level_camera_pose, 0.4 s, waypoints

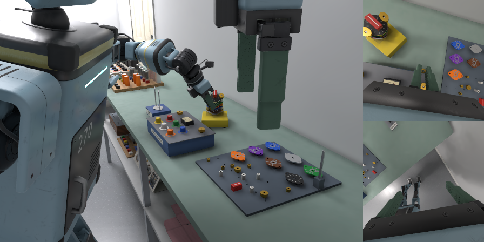R 78 106 326, 0 100 0, -2 0 -100, 110. L 98 390 1111, 46 87 19, 39 -1 -92, 11. Base. Camera 547, -2 37 93, 100 4 0
R519526331500600500498500400110 L525598528546587519539499408011 B500500500

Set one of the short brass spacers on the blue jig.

R519527331 L500595561546587519539500408008
